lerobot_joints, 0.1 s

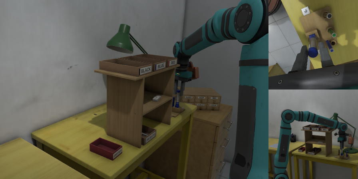R joints 0 6 103 0 71 50, 701 0 112, 0 1 -100, 77 64 0, 26. Camera -338 393 451, 95 -14 -29, -14 -99 4
{"j1.pos": 0.1, "j2.pos": 5.8, "j3.pos": 103.5, "j4.pos": 0.4, "j5.pos": 70.7, "j6.pos": 49.8, "grip.pos": 24}

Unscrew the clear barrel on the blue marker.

{"j1.pos": 0.1, "j2.pos": 5.7, "j3.pos": 103.6, "j4.pos": 0.4, "j5.pos": 70.5, "j6.pos": 87.6, "grip.pos": 24}
